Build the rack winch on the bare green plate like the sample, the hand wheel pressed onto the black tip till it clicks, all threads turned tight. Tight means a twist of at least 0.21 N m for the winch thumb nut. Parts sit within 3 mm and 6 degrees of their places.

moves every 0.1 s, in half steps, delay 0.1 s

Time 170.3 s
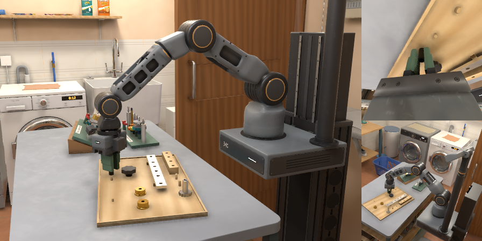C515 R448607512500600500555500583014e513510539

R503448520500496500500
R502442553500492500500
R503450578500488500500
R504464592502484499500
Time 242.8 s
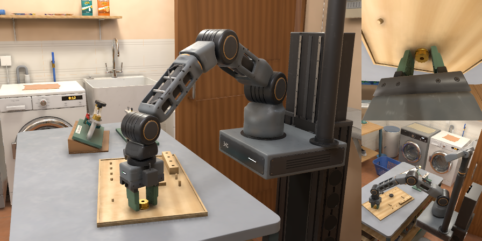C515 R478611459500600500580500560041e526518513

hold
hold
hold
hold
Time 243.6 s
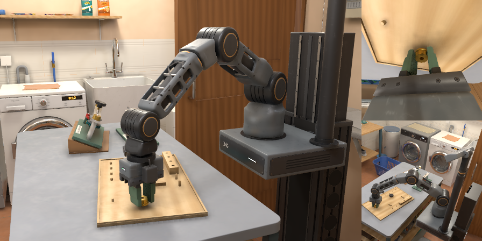C515 R477605464500600500578500562026e527514515

R485460584500484500500
R482470600502482499500
R482476606502480499500
R482480603500480500500
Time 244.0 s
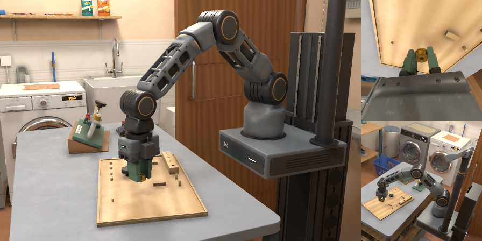C515 R473598486500600499568500573026e528502527

R482482603500482500500
R482482606502482499500
R482482603502480499500
R482482603500480500500
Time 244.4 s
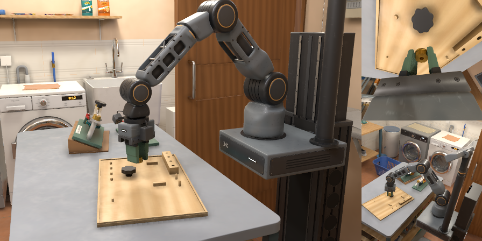C515 R469595509500600499557500582026e528495539

R482482603500480500500
R480482604503480500500
R480482604503480500500
R482482603502482499500
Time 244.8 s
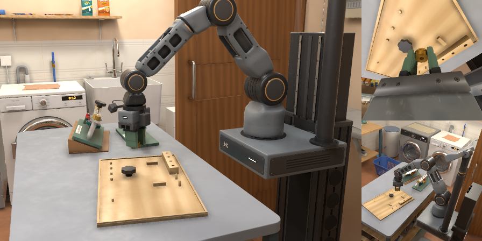C515 R465591529500600499545501589026e529491550

R482482603500482500500
R479482603500480500500
R480482604501480502500
R482482603503482500500
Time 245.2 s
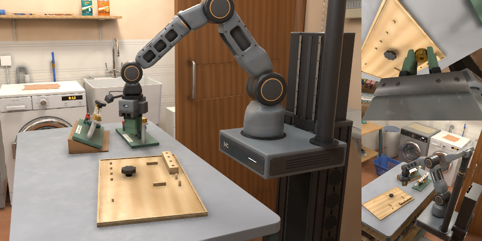C515 R461587555500600499530501595026e530489560

R482482603502482499500
R480482604500480500500
R480484604500480500500
R482484603501480502500
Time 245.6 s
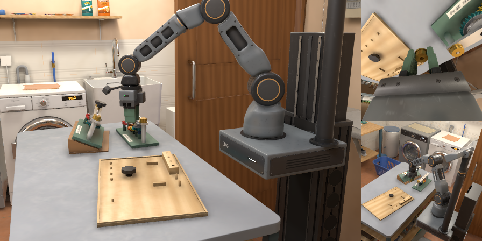C515 R456583578500600499515501599026e528490569

R481482602503480500500
R482482603502482499500
R481484602500482500500
R481482602500480500500
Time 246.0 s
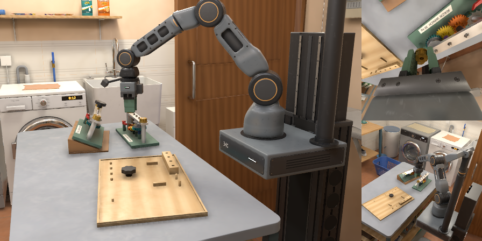C515 R452579600500600499501501600026e526493578

R482482603501480502500
R482484603501482502500
R482488603500482500500
R482496603502480499500
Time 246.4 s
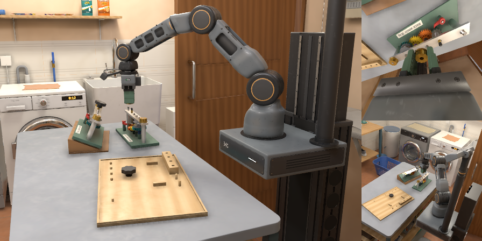C515 R448576623500600499486501599026e522500588

R482506600503480500500
R486522582501484502500
R490536557500490500500
R494534529
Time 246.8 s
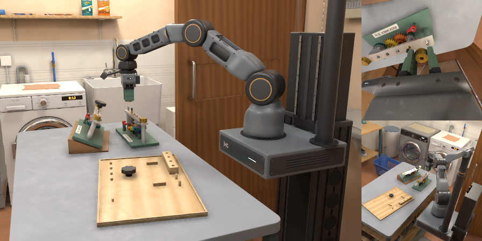C515 R445580639500600499476501597026e516512598

R497524510501498502500
R500510500
hold
R499500498
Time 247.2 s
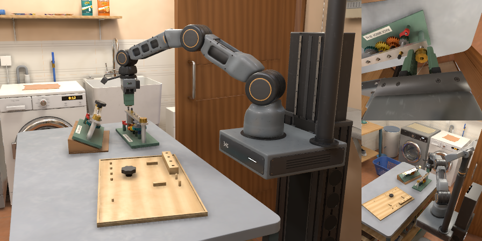C515 R445584640500600500475500597026e516514599

hold
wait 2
R499504498
R499508498
R499510498500500503500
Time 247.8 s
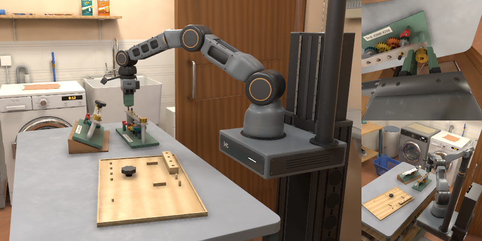C515 R445585640499600500475500597026e516514599

R500510497
R502508499
R502508499
R500510500
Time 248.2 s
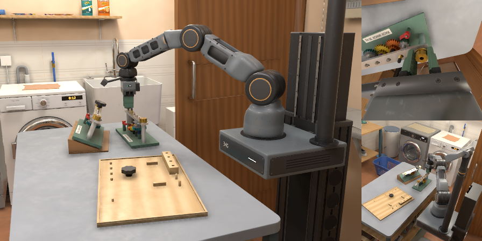C515 R445587639498600500475500597026e516514599

R500512500
hold
hold
R502502499500546500500
